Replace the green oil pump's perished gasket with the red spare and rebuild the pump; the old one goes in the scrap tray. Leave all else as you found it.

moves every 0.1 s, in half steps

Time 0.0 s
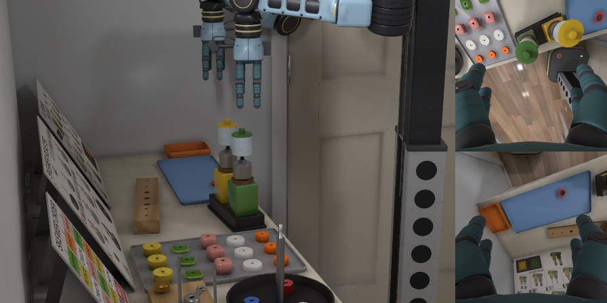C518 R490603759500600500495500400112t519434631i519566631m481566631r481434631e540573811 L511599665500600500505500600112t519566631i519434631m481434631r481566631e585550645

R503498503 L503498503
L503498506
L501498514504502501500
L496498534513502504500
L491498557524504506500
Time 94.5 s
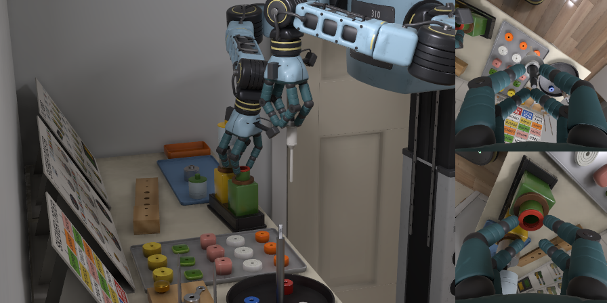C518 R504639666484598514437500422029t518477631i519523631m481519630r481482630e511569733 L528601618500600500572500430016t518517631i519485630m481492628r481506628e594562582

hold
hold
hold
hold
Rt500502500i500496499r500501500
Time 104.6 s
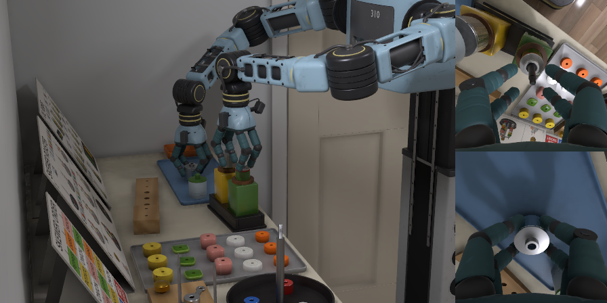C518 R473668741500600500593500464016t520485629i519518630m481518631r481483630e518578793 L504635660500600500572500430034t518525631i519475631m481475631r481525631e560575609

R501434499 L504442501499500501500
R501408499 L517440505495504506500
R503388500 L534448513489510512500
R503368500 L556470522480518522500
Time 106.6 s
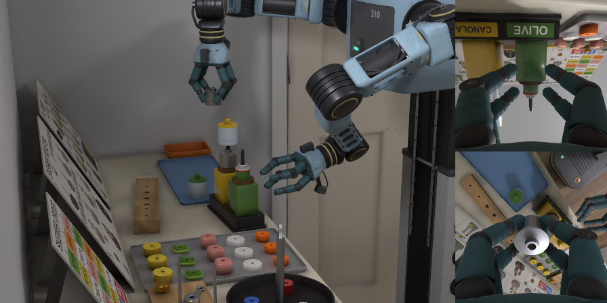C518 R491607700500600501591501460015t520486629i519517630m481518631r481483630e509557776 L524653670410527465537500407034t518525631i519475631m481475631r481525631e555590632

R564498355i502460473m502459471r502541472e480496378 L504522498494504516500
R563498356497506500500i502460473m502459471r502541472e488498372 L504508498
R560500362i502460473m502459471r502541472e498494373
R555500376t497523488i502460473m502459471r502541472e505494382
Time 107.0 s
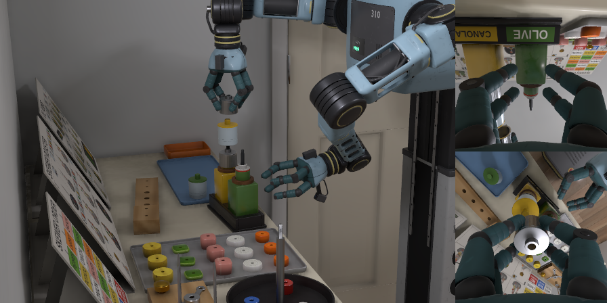C518 R500607678500600501590500457015t520486629i519517630m481518631r481483630e507556756 L525654670409522465536500407034t518525631i519475631m481475631r481525631e557595633

R547500394499502501500i502460473m502459471r502541472e510500398
R538498415497502500500i502460473m502459471r502541472e513498419
R529498437i502460473m502458471r502541472e512500437
R520500461i502460473m502458471r502541472e508500461
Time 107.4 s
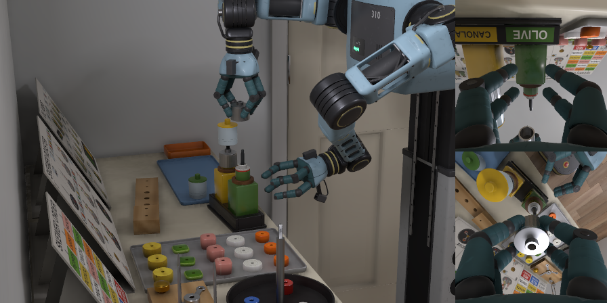C518 R506607665500600501590500456015t520485629i519517630m481518631r481483630e509556742 L525655670409522465536500407034t518525631i519475631m481475631r481525631e557595633

Ri502460473m502458471r502541472e504504481
Ri502460473m502458471r502541472
Ri502460473m502458471r502541472
Ri502460473m502458471r502541472
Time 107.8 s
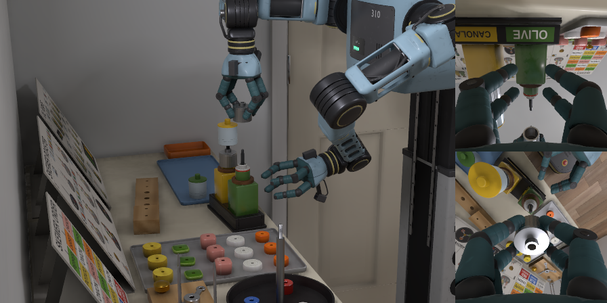C518 R507608663500600500590500456015t520485629i519517630m481518631r481483630e509556740 L525654670409522465536500407034t518525631i519475631m481475631r481525631e557595633

Ri502460473m502458471r502541472 L503500500
Ri502460473m502458471r502541472
Ri502460472m502458470r502541471
R501498501i502460472m502458470r502541471
R500498503i503460472m502458470r502541471
Rt497523489i503460473m503458471r503541472
Ri503460473m503458471r503541471
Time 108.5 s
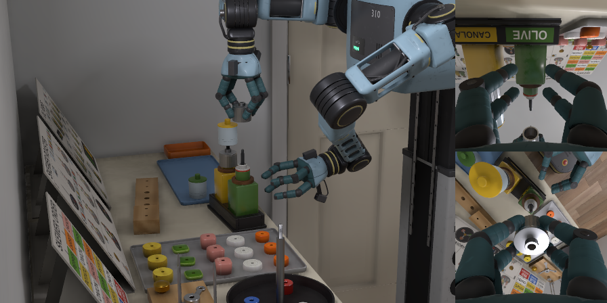C518 R507607663500600500590500456016t520485629i519517630m481518631r481483630e509556740 L525655670409522465536500407034t518525631i519475631m481475631r481525631e557595633

Ri503460472m503458470r503541471
Ri503460472m503458470r503541471
Ri503460472m503458470r503541471
Ri503460473m503458471r503541471
R501506501i503460473m503458471r503541471 L496500499t500512500i500487500m500487500r500513500
R501520501i503460472m503458470r503541471 L486502498t500516500i500483500m500483500r500517500e502502489
R501542501i503460473m503458470r503541471 L474504492e508506480
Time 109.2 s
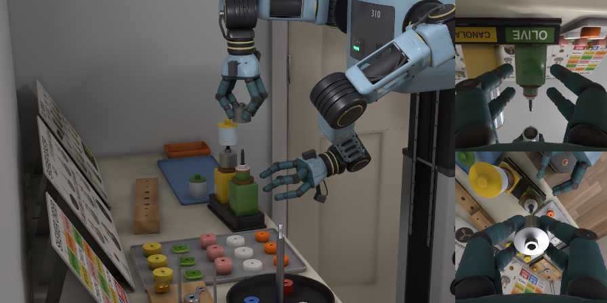C518 R507608663500600500590500456016t520485629i519517630m481518631r481483630e509557740 L524655670409522465536500407053t518535631i519466631m481466631r481534631e557595632

R503562500i503460473m503458470r503541471 L463508487m500492500e512510473
R504578501i503460473m503458470r503541471 L455510483e516512468
R504586501i503460473m503458470r503541471 L450512481e517514467
R503582503i503460473m503458470r503541471 L451512482e520516467
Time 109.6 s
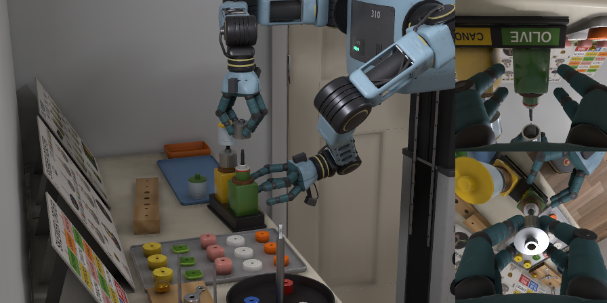C518 R507619663500600500590500456016t520485629i519517630m481518631r481483630e509562740 L518656668409522465536500407066t518541631i519459631m481459631r481541631e559596628

R501572501i503460473m503458470r503541471 L455510483e520516470
R501560501i503460473m503458470r503541471 L466506487e519514477
R501546501i503460473m503458470r503541471 L480504492
R504532501i503460473m503458470r503541471
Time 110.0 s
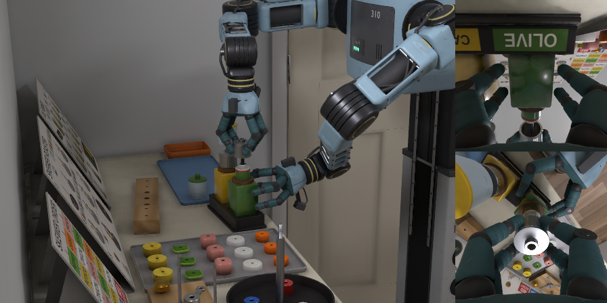C518 R507629663500600500590500456016t520485629i519517630m481518631r481483630e509566740 L511658665409522465536500407066t518541631i519459631m481459631r481541631e562599625

Ri503460473m503458470r503541471 L499500499
R503508503i503460473m503458470r503541471
Ri503460473m503458470r503541471
R501500501i503460473m503458470r503541471
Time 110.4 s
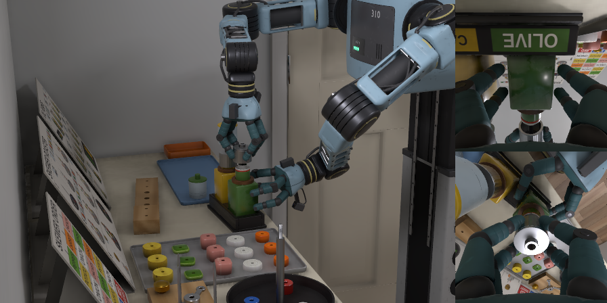C518 R507632664500600500590500456016t520485629i519517630m481518631r481483630e509567740 L511658665409522465536500407066t518541631i519459631m481459631r481541631e562599624

Ri504460473m503458470r503541471
Ri504460473m503458470r503541471
Ri504460473m503458470r504541471
Ri504460473m504458470r504541471
Rt497523489i504460473m504458470r504541471 L500498503
Ri504460473m504458470r504541471
Ri504460473m504458470r504541471
Ri504460473m504458470r504541471
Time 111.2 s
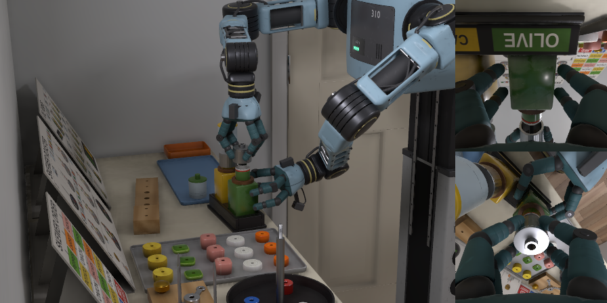C518 R507632664500600500590500456016t520485629i519517630m481518631r481483630e509567740 L511658665409522465536500407066t518541631i519459631m481459631r481541631e562599624

Ri504460473m504458470r504541471
Ri504460473m504458470r504541470
Ri504460473m504458470r504541470
Ri504460472m504458469r504541470 Lt500493500i500506500m500506500r500494500
R501502501i504460472m504458469r504541470 Lt500496500i500505500m500505500r500495500
R501506501i504461473m504458470r504541470 Lt500486498i500521497m500521497r500479497
R501510501i504461473m504458470r504541470 Lt500495500i500505500m500505500r500495500
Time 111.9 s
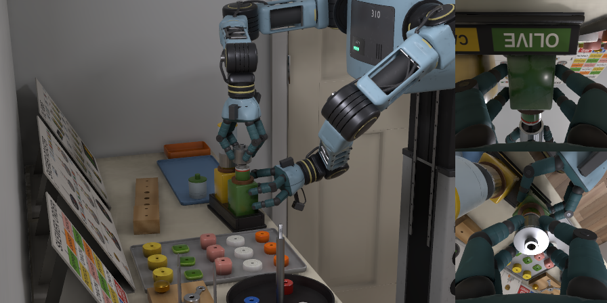C518 R507632664500600500590500456016t520485629i519517630m481517630r481483630e509568740 L511658665409522465536500407052t518534630i519466631m481466631r481534631e562599624

R503512500i504461473m504458470r504541470 Lt500498500i500503500m500503500r500497500
R503512500i504461473m504458470r504541470 Lt500486498i500522495m500522495r500477495
R501510501i504461473m504458470r504541470 Lt500473492i500540485m500540485r500460485
R501510501i504461473m504458470r504541470 Lt500467489i500548478m500547478r500452478
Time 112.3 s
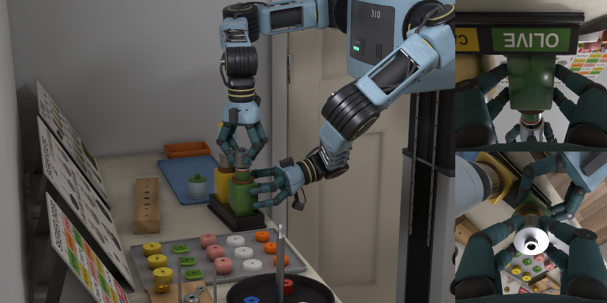C518 R507634663500600500590500456016t520485629i519517630m481517630r481483630e509569739 L511658665409522465536500407049t518533630i519467631m481467631r481533631e562599624

R503508503i504461473m504458470r504541470 Li500547478
R503506503i504461473m504458470r504541470 L503500503t500469489
R503504503i504461473m504458470r504541470 Lr500455479
R501504501i504461473m504458470r504541470 Lt500470490i500545479m500545479r500455480
Ri504461473m504458470r504541470
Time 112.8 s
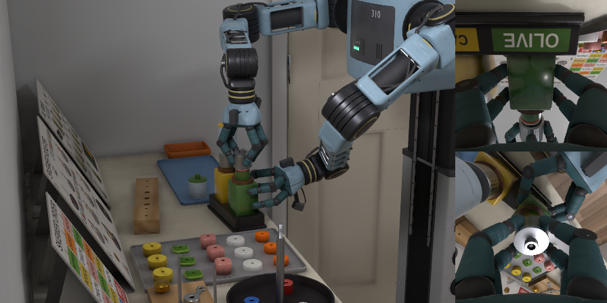C518 R507635664500600500590500456016t520485629i519517630m481517630r481483630e509569740 L511658665409522465536500407049t518532630i519467631m481467631r481533631e562599624

Ri505461473m504458470r504541470
Ri505461473m504458470r504541470
Ri505461473m504458470r504541470
Ri505461473m504458470r504541470
Ri505461473m504458470r505541470
R503502503i505461473m505458470r505541470 Lt500471490i500544480m500544480r500456480
R503502506i505461473m505458470r505541470
R505502507i505461473m505458470r505541470
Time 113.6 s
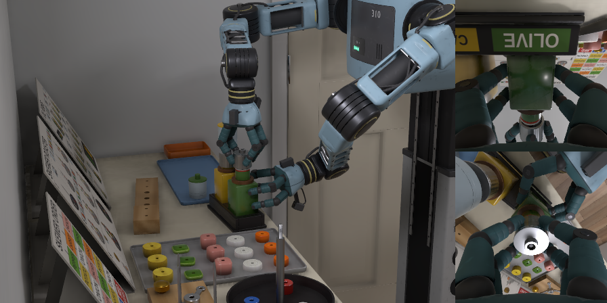C518 R507635664500600500590500456016t520485629i519517630m481517630r481483630e509569740 L511658665409522465536500407049t518532630i519467631m481467631r481533631e562599624

R505500507i505461473m505458470r505541470
R505500507i505461473m505458470r505541470
R505502507i505461472m505458469r505541469
Ri505461472m505458469r505541469
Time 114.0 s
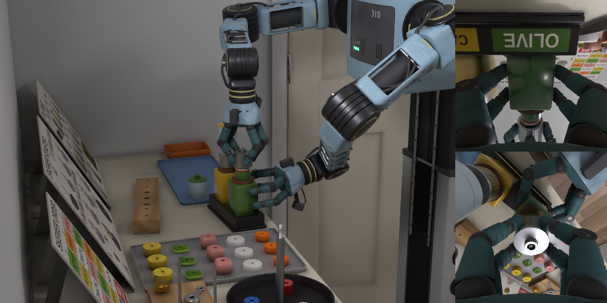C518 R507635664500600500590500456016t520485629i519517630m481517630r481483630e509569740 L511658665409522465535500406049t518532630i519467631m481467631r481533631e562599624

R503500506i505461473m505458470r505542470
Ri505461473m505458470r505542470
Ri505461473m505458469r505542469
R501502501i505461473m505458469r505542469
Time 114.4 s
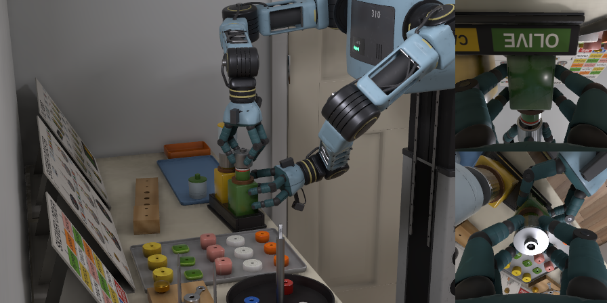C518 R507635665500600500590500456016t520485629i519517630m481517630r481483630e509569741 L511658665409522465535500406049t518532630i519467631m481467631r481533631e562599624

R500502500i505461473m505458469r505542469
R497500497i505461473m505458469r505542469
R497500497i505461473m505458469r505542469
Ri505461473m505458469r505542469
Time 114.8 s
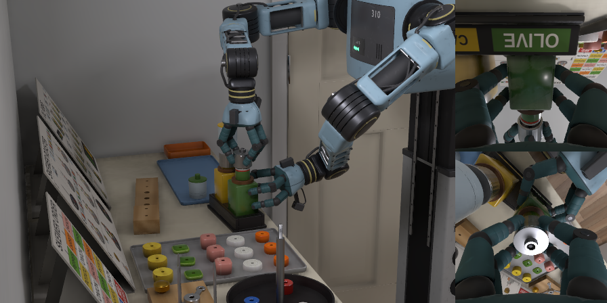C518 R507635664500600500590500456016t520485629i519517630m481517630r481483630e509569740 L511658665409522465535500406049t518532630i519467631m481467631r481533631e562599624

R501500499i505461473m505458469r505542469
Ri505461473m505458469r505542469
Ri505461473m505458469r505542469
R501500501i505461473m505458469r505542469
Ri506461473m505458469r505542469
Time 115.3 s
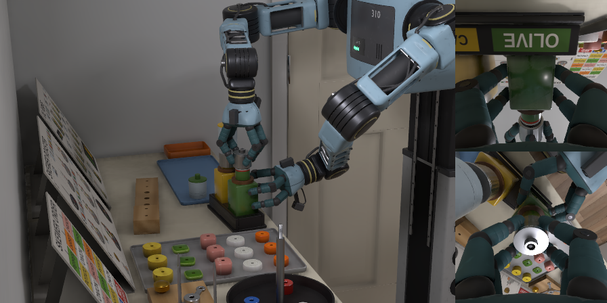C518 R507635664500600500590500456016t520485630i519517630m481517630r481483630e509569740 L511658665409522465535500407049t518532630i519467631m481467631r481533631e562599624

Ri506461473m505458469r505542469
R502500504i506461473m505458469r505542469
R502502504501500501500i506461473m505458469r505542469
R502502507i506461473m505458469r505542469
R502500507i506461473m505458469r505542469
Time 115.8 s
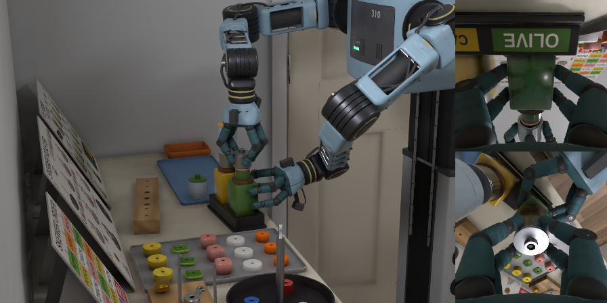C518 R507635664500600500590500456016t520485629i519517630m481517630r481483630e509569740 L511658665409522465535500406049t518532630i519467631m481467631r481533631e562599624

R502500507i506461473m505458469r505542469
R502500507i506461473m506458469r505542469
R502502507i506461473m506458469r506542469
Ri506461473m506458469r506542469
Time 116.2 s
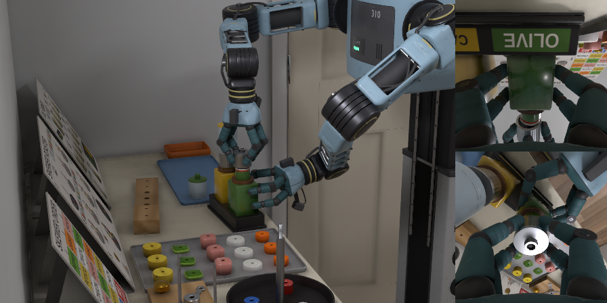C518 R507635665499600500590501456016t520485629i519517630m481517630r481483630e509569740 L511658665409522465535500406049t518532630i519467631m481467631r481533631e562599624

Ri506461473m506458469r506542469
Ri506461473m506458469r506542469
R501498499i506461473m506458469r506542469
R501498496i506461473m506458469r506542469
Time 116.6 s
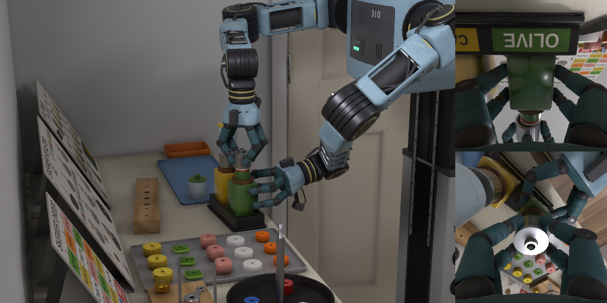C518 R507635665500600500590501456016t520485630i519517630m481517630r481483630e509569741 L511658665409522465535500406049t518532630i519467631m481467631r481533631e562599624

R503500494i506461473m506458469r506542469
R503500494i506461473m506458469r506542469
Ri506461473m506458469r506542469
R501500499i506461473m506458469r506542469
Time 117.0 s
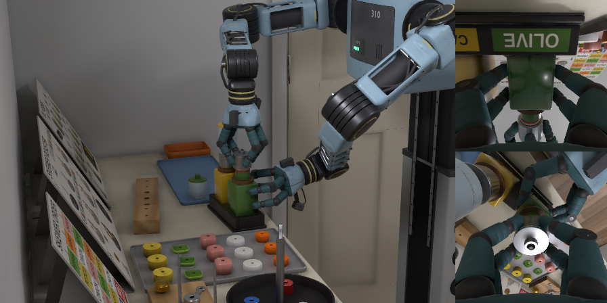C518 R507636664500600500590501456016t520485630i519517630m481517630r481483630e509569740 L511658665409522465535500406049t518532630i519467631m481467631r481533631e562599624

Ri506461473m506458469r506542469
Ri506461473m506458469r506542469
Ri506461473m506458469r506542469
Ri506461473m506458469r506542469
Ri506461473m506458469r506542469
Ri506461473m506458469r506542469
R501500501499502499500i507461473m506458469r506542469
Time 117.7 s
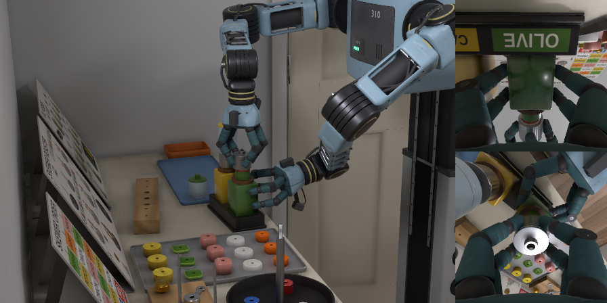C518 R507636664500600500590501456016t520485630i519517630m481517630r481483630e509569739 L511658665409522465535500406049t518532630i519467631m481467631r481533631e562599624

R501502501i507461473m506458469r506542468
R501506501i507461473m506458469r506542468
R503510503500500500500i507461473m506458469r506542468
R501498501i507461473m506458469r506542468 L501498501
Ri507461473m506458469r506542468
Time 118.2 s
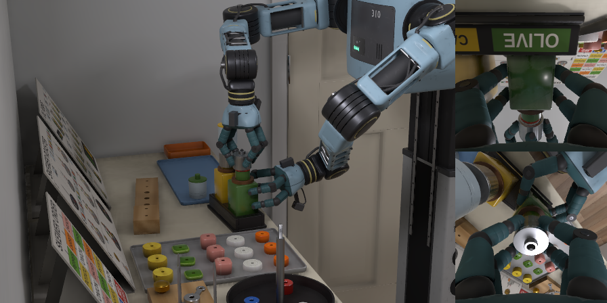C518 R507636664500600500590500456016t520485630i519517630m481517630r481483630e509570740 L511658665409522465535500406049t518532630i519467631m481467631r481533631e562599624

R501498501i507461473m506458469r506542468
Ri507461473m506458469r506542468
Ri507461473m506458469r506542468
Ri507461473m506458469r506542468
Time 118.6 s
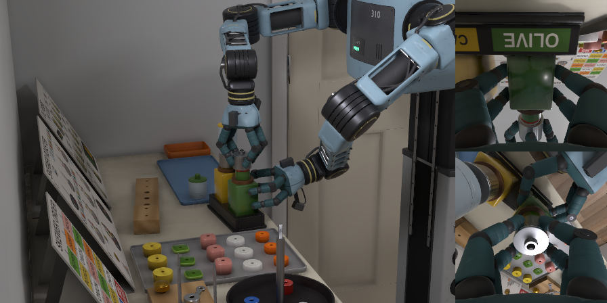C518 R507636664500600500590500456016t520485630i519517630m481517630r481483630e509570739 L511658665409522465535500406049t518532630i519467631m481467631r481533631e562599624

Ri507461473m506458469r506542468
R502500504i507461473m506458469r506542468
R500502503i507461473m506458469r506542468
R500504503i507461473m506458469r506542468
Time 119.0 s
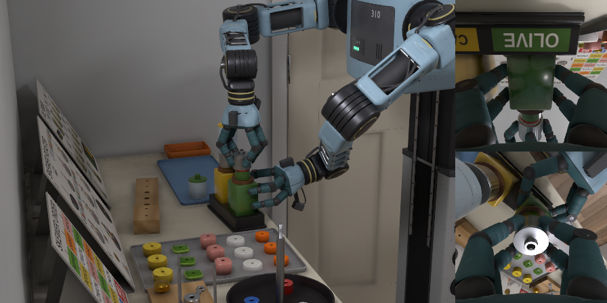C518 R507636664500600500590500456016t520485630i519517630m481517630r481483630e509570740 L511658665409522465535500406049t518532630i519467631m481467631r481533631e562599624

R500506500i507461473m506458469r506542468
R503506497i507461473m506458469r506542468
R504504498i507461473m506458469r506542468
R507504501i507461473m506458469r506542468
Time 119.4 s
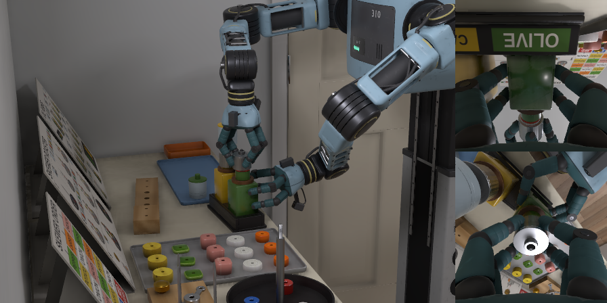C518 R507636664500600500590500456016t520485630i519517630m481517630r481483630e509570739 L511658665409522465535500407049t518532630i519467631m481467631r481533631e562599624

R507504504i507461473m506458469r506542468
R505504507i507461473m506458469r506542468 Lt501471491i499545479m499545479r499456480
Ri507461473m506458469r506542468
R497500506i507461473m506458469r506542468
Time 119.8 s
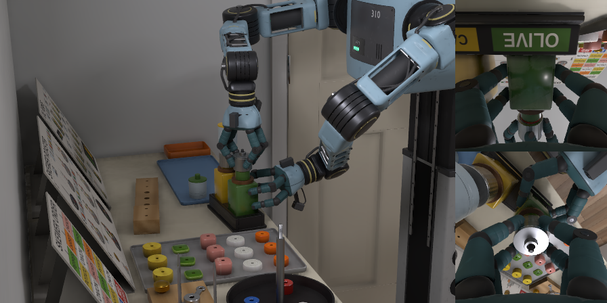C518 R507637664500600500590500456016t520485630i519517630m481517630r481483630e509570740 L511658665409522465535500406049t519532630i519467631m481467631r481533631e562599624

R496502502i507461473m506458469r506542468
R496504499i507461473m506458469r506542468
R498506496i507461473m506458469r506542468
R504506496i507461473m506458469r506542468
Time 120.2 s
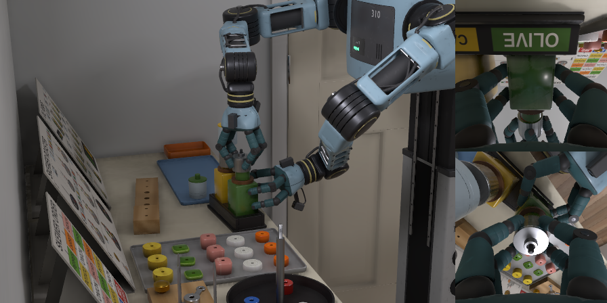C518 R506637664500600500590500456016t520485630i519517630m481517630r481483630e509571740 L511658665409522465535499406049t519532630i519467631m481467631r481533631e562599624

R507506498i507461473m506458469r506542468
R508506500i507461473m506459469r506542468
R507504504i507461474m506459469r506542468
R506504505i507462474m506459470r506542468
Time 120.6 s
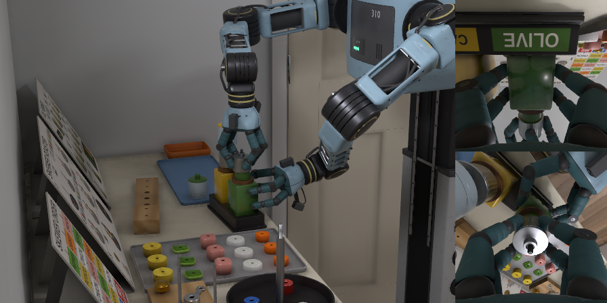C518 R507637664500600500590500456016t520484630i519516630m481517630r481482630e509571739 L511658665409522465535499407049t519532630i519467631m481468631r481533631e562599624

R505504507i507462474m507459470r506542468
R500504506i507462474m507459470r506543468
R500504503i507462474m507459470r506542468
Ri507462474m507459470r506542468
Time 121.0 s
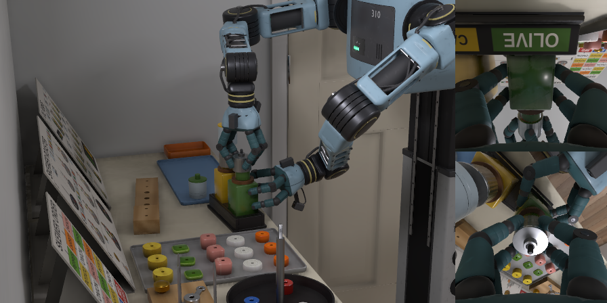C518 R507638664500600500590500456016t520484630i519516630m481517630r481482630e509571740 L511658665409522465535499406049t519532630i519467631m481467631r481533631e562599624

R501504501i507462474m507459470r506542468
Ri507462474m507459470r506542468
Ri507462474m507459470r506542468
Ri507462474m507459470r506542468
Rt496524488i507462474m507459470r506542468
Ri507462474m507459470r506542468
Ri507462474m507459470r506542468
Ri507462474m507459470r506542468
R503504500i507462474m507459470r506542468
R506504497i507462474m507459470r506542468
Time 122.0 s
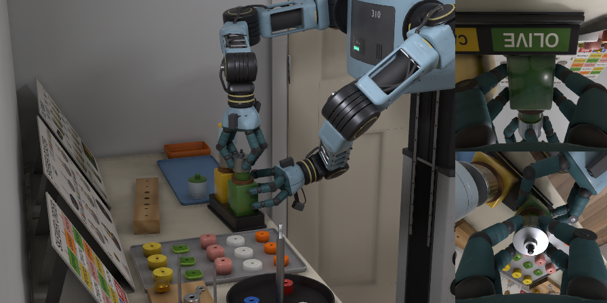C518 R507638664500600500590500456016t519484630i519516630m481517630r481482630e509571740 L511658665409522465535499407049t519532630i519467631m481468631r481533631e562599624

R507504498i507462474m507459470r506542468
R508504500i507462474m507459470r507542468
R509504503i507462475m507459470r507542468
R506500505i507462474m507459470r507542468
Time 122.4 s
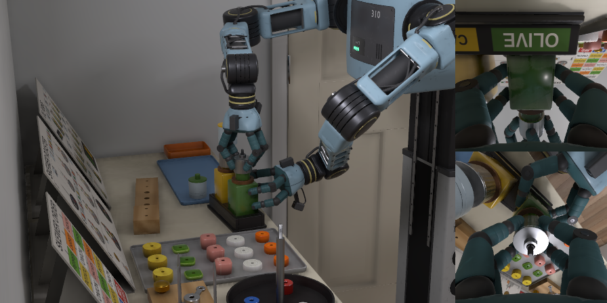C518 R507638664500600500590500456016t519484630i519516630m481517630r481482630e510571739 L511658665409522465535499407049t519532630i519467631m481468631r481533631e562599624

R502500507i507462474m507459470r507542468
R499502504i507462474m507459470r507542468
R496504502i507462474m507459470r507542468 L501500501
R497506497i507462474m507459470r507542468
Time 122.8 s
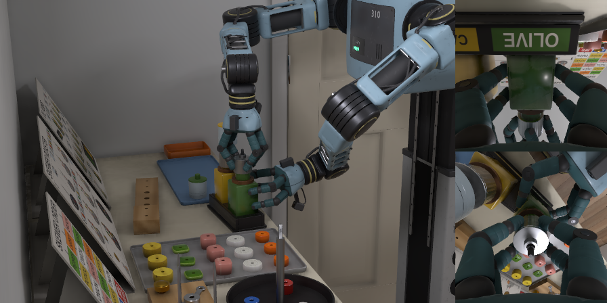C518 R507639664500600500590500456016t519484630i519516630m481517630r481482630e509571740 L511658665409522465535499406049t519532630i519467631m481467631r481533631e562599624

R500506497i507462474m507459470r507542468
R504506496i507462474m507459470r507542468
R504506498i507462474m507459470r507542468
R506506500i507462474m507459470r507542468
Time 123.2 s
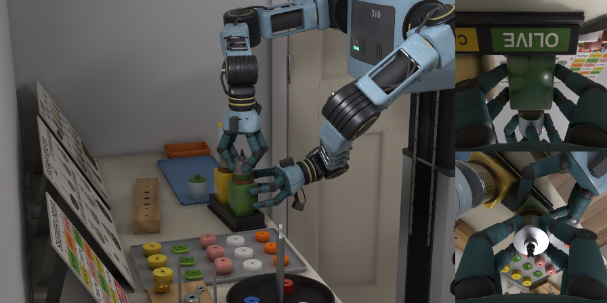C518 R507639664500600500590500456016t519484630i519516630m481517630r481483630e510572739 L511658665409522465536499407049t519532630i519467631m481468631r481533631e562599624

R504504501i507462474m507459470r507542468
Ri507462474m507459470r507542468
R501504501i507462475m507459471r507542468
Ri507462475m507459471r507542468
Ri507462475m507459471r507542468
Ri507462474m507459470r507542468
Ri507462474m507459470r507542468
Ri507462475m507459471r507542468
R501500501i507462475m507459471r507542468
R501500501500502500500i507462475m507459471r507542468
R501502501500506500500i507462475m507459471r507542468
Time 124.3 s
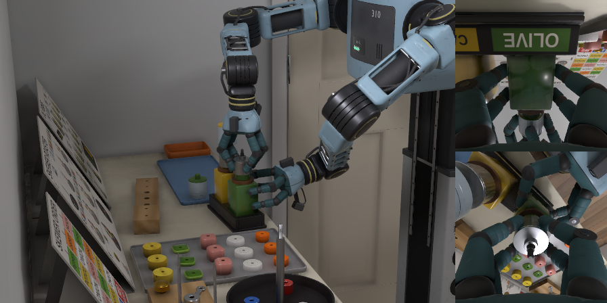C518 R507639664500600500590500456016t519484630i519516630m481517630r481483630e510572739 L511658665409522465535499407049t519532630i519467631m481468631r481533631e562599624

R501502501500512500500i507462475m507459471r507542468
R503502503500518500500i507462475m507459471r507542468
R501502501500528500500i507462475m507459471r507542468
R501502501500540500500i507462475m507459471r507542468
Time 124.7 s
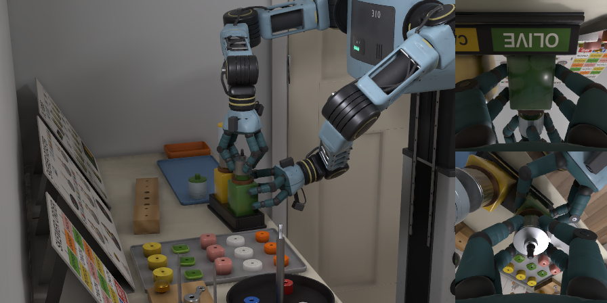C518 R507639664500600500586500449016t519484630i519516630m481517630r481483630e510572740 L511658665409522465535499406049t519532630i519467631m481467631r481533631e562599624

R501502501500566500500i507462475m507459471r507542468
R501502501500596500500i507462475m507459471r507542468
R501502501500620500500i507462475m507459471r507542468e501506499
R501502501500634500500i507462475m507459471r507542468
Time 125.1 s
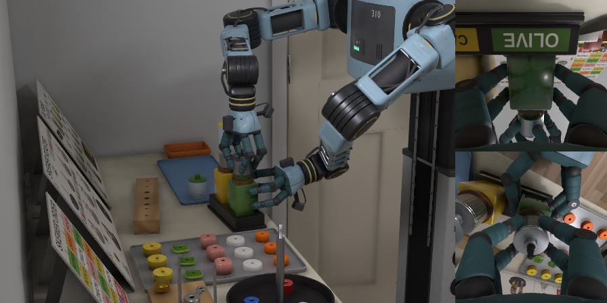C518 R507639664500600500558500418016t519484630i519516630m481517630r481483630e510573739 L511658665409522465535499406049t519532630i519467631m481467631r481533631e562599624

R501502501500640500500i507462475m507459471r507542468
R501502501499642499500i507462475m507459471r507542468
R503502503499642499500i508462475m507459471r507542468e501510501
R503502503499642499500i508462475m507459471r507542468
